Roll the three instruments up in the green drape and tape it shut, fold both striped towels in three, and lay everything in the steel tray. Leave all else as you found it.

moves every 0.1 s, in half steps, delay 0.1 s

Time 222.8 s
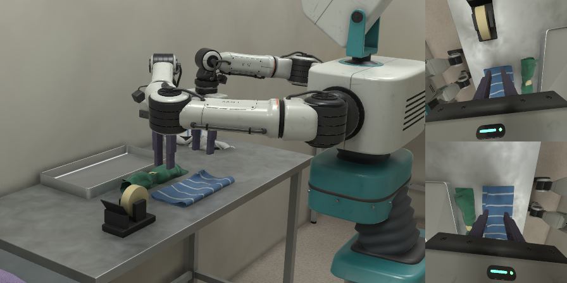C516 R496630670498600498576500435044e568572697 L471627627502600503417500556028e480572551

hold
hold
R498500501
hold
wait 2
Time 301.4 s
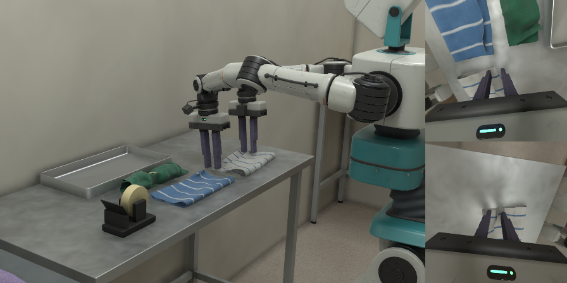C516 R535653748508599489579487441028e605583751 L504653704512599495421512560028e529567643

hold
R500494500 L498492501
R500486500501500502500 L498486501501500502500
R498478501 L500478500
R498474501501498502500 L500474500501502502500
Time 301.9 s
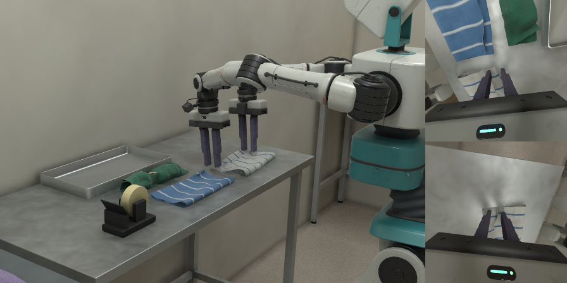C516 R536651748507599490580488441028e606582752 L504651704511599496421512560028e529566642

R500476500502482503500 L500476500504514502500
R502482499501464504500 L502484496504528502500
R503488498501456504500 L507488493504536502500
R505490497501452504500 L512490492504538502500
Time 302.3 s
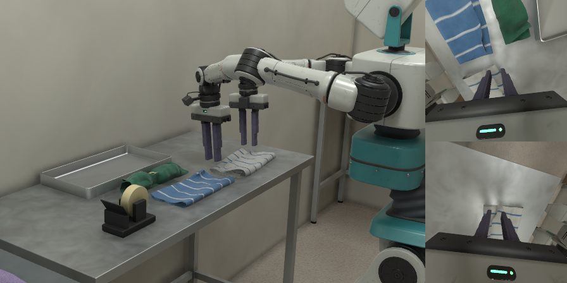C516 R535646748506599492589491456028e607579753 L505646704509600497430509571028e528561640

R507492496499450506500 L515490490506538501500
R507492496499450506500 L518492488506540501500
R507494496499452506500 L518494488504540502500
R507496496501452504500 L518496488504538502500
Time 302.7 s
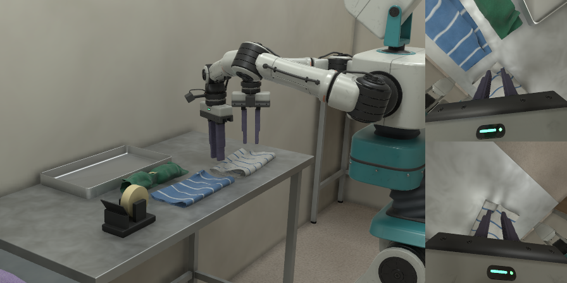C516 R537644747504600494600495493028e609579755 L508645701507600498455505589028e526557634

R507498496501450504500 L518498488504538502500
R506500494499450506500 L517498489504540502500
R506502494499452506500 L515500490506540501500
R505502497499452506500 L515502490506540501500
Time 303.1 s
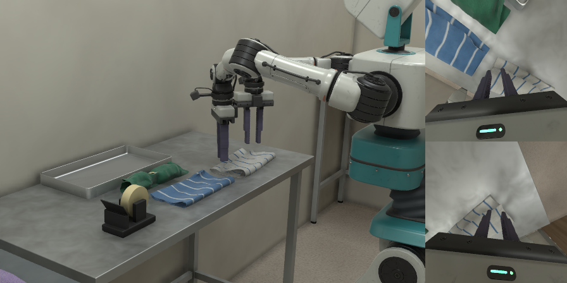C516 R538644746502600495595499531028e611578757 L512644699504600500484501599028e524554629

R505502497499450506500 L515504490504538502500
R504504495499450506500 L515504490504538502500
R504506495501450504500 L515504490504540502500
R505506497501452504500 L513506491504538502500
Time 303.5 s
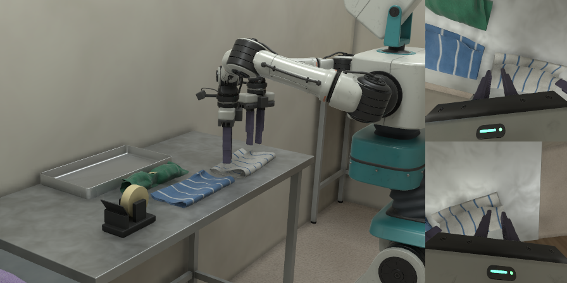C516 R539645745500600495576503564028e613579759 L515645696503600502514497599028e522554625

R505506497499456506500 L514506493503536501500
R504506495499460506500 L512506492504532499500e495498486
R502506496499470503500 L508506494503524501500
R503504498501478502500 L507504496501516502500
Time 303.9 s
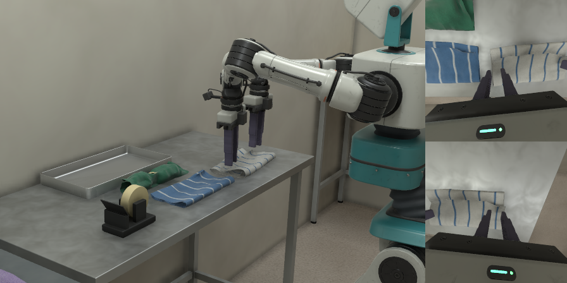C516 R540646744498600495551505586028e616580761 L518646695503600505540495592028e521554621

L504502499501510502500
L502500499
R500500500500500500500
hold
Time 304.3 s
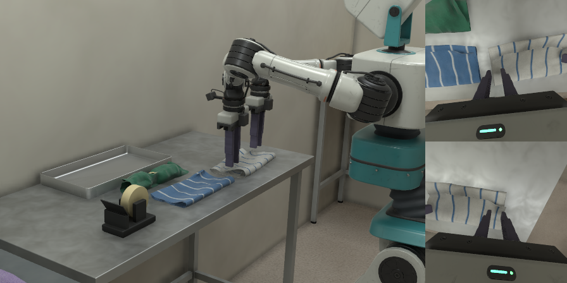C516 R541646744498600495545505589028e616580761 L519647694502600505546495589028e521553620

hold
R500504500498500501516 L498504501501498497516
R502506499 L498508504
R503510498498500501500 L498510504502500499500
R503512498498500501500 L499512503
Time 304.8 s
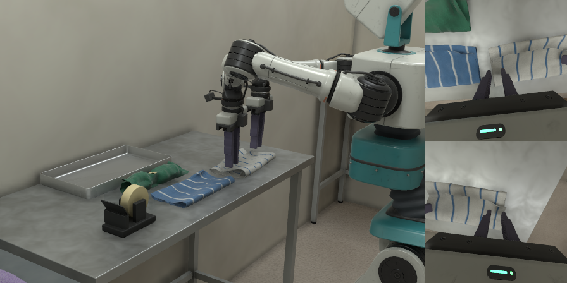C516 R541647744497600495545506589038e617580761 L518647695503600505545494589028e521554621

R503514501 L498516501503500501500
R500516500497500499500 L499518503
R500518500 L500518500502500499500
R500518500498500501500 L500518500
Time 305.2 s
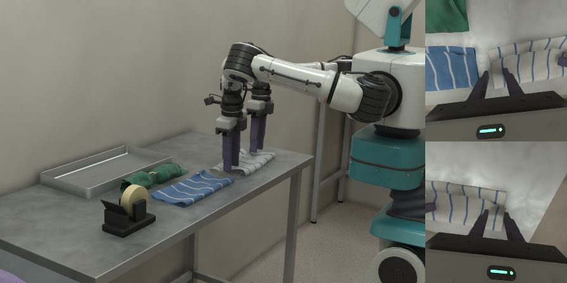C516 R541650744497600493545508589044e617582762 L518651695503600507545492589044e520556621

R500518500 L500516500
R500516500 L500514500
R500512500 L498512501
R500508500 L498508501
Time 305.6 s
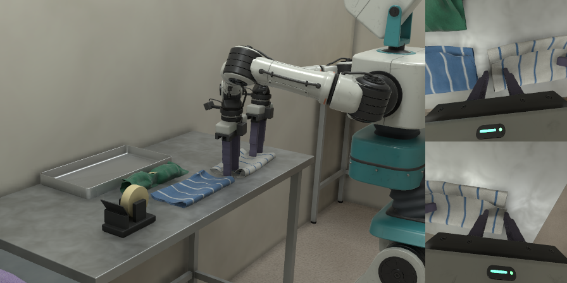C516 R541654744496600492545508589044e618584761 L518654695504600507545492589044e520558621

L500504500
hold
hold
R501504497498500501497 L501502502502500499497
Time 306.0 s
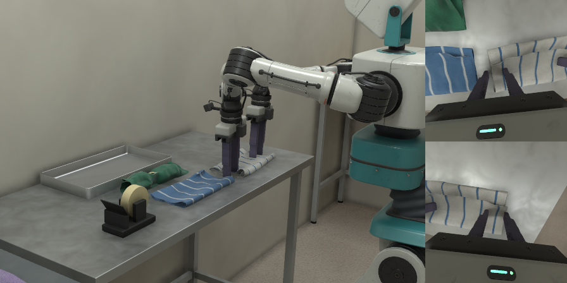C516 R541655744496600493545508589044e618584761 L518655695504600507545492589044e520559621

R499504496 L502502503
R498504497497500499500 L503502505
R497504495496500501500 L503502505502500499497
R498504494497500502497 L504502507
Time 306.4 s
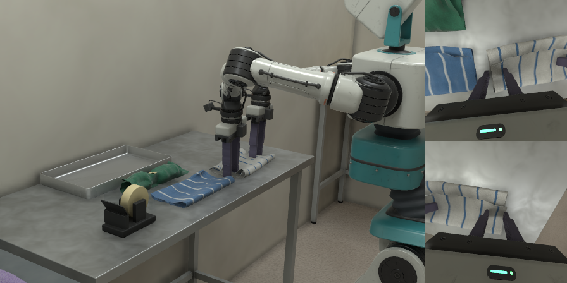C516 R541655743496600491545510589041e618584761 L519655696504600508545491589038e520559621

R499504496 L503502505502500499497
R499504496497500499497 L503502508
R498504494496500501500 L502502506502500499497
R498504494497500502497 L503502508
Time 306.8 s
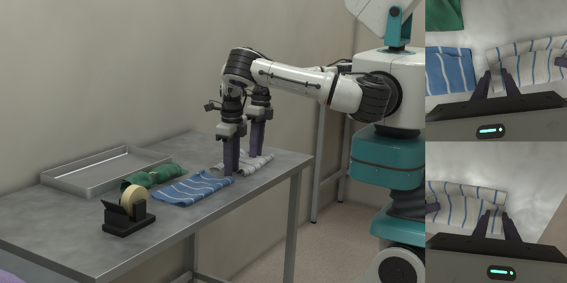C516 R540655742495599490545511589035e618585761 L519655697504600509545490589033e520559622

R499504496 L503502505502500499497
R498504497497500499497 L504502507503500498500
R497504495496500501500 L503500505503500498497
R497504495497500502497 L504502507503500498500
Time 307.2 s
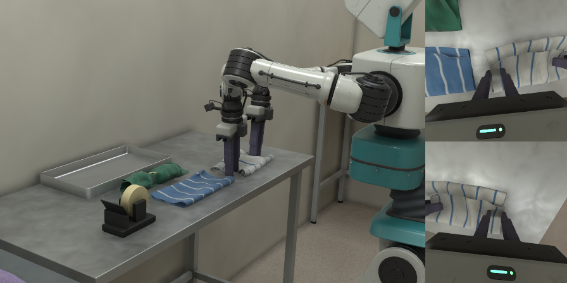C516 R540655741494599488545513588030e618585761 L519655697505599509545489589030e520559622

R499502496497500502500 L503500508503500498497
R498502494497500502497 L503500508503500498500
L501500504503500498497
R498502494497500499497 L501500504504500499500
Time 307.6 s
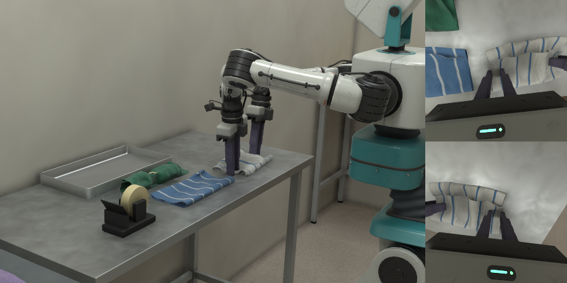C516 R539655740492599486545516588024e619586762 L520655699506599512544487589022e520560622

R498502494497500499500 L502502503504500499497
R498502497498500501497
L501502502500500500497
R500502500500500500497
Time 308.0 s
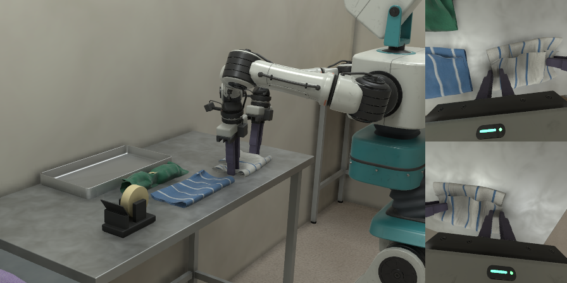C516 R539655739492599485544517588018e618586762 L520655699507599514544484588017e519560620

L500502500499500498497
R500502500500500500497
L500502500500500500497
R500500500500500500497
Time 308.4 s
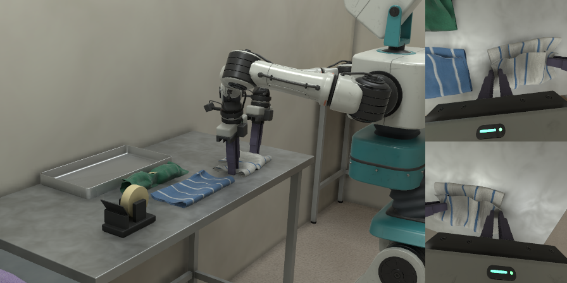C516 R539655739492599485544517588012e618586762 L521655699507599514544484588013e519560621

L498502501500500500497
R500502500500500500497
L500502500500500500497
R500500500500500500497
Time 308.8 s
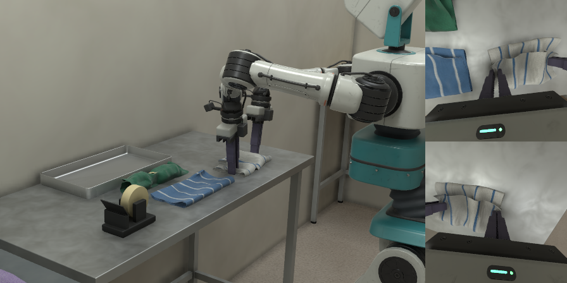C516 R539655739492599485544517588001e619586762 L520655700507599514544484588009e519560621

hold
hold
R499502503502500499500
R502504506505500497500
R507504510507500496500
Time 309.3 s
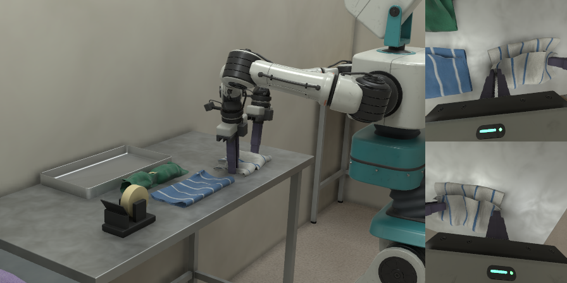C516 R539655739492599485544517588000e618586761 L520655700507599514544484588008e519560620

R507502514505500497500
R508502516503500498500
R508504519
R508504519502500499500
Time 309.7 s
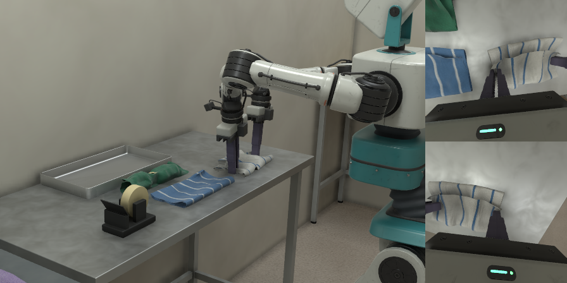C516 R540655741495599489545512589000e618585762 L520655700507599514544484588008e519560620

R508502516503500498500
R508502516
R507500514503500498500
R504494509
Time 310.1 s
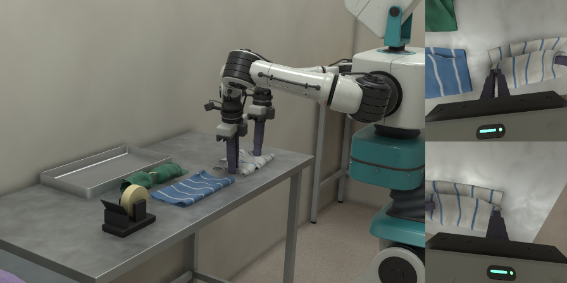C516 R543655745496599491545510589000e620585763 L520655700507599514544484588008e519560620

R499488503
R497488499
hold
R500500500
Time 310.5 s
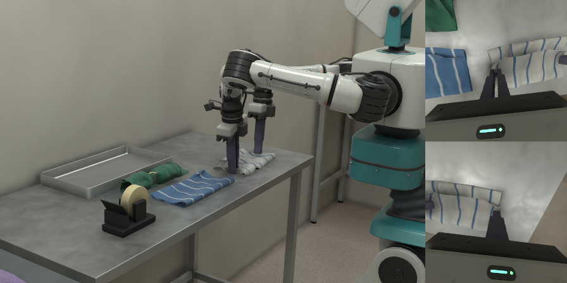C516 R543653747496600492545509589000e620583763 L520655700507599514544484588008e519560620

hold
R500500500501500502540
R499496498503500501540
R498490497502500499540
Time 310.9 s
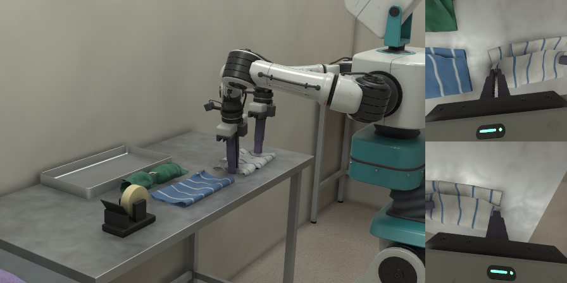C516 R543653746496600492545509589000e620583763 L520655700507599514544484588008e519560620

R496488493502500499540
R496490491502500499530
R495492489
R494496487
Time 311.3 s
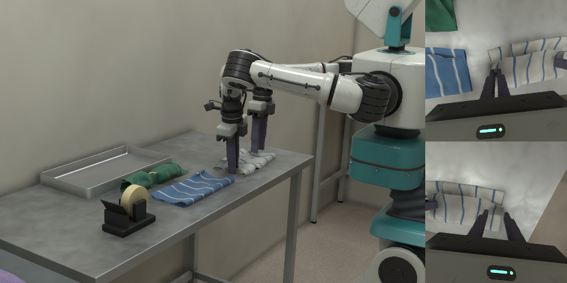C516 R542650745497600494545507589046e619582762 L520655700507599514544484588008e519560620

R496498491
R498500494
R498500497
hold
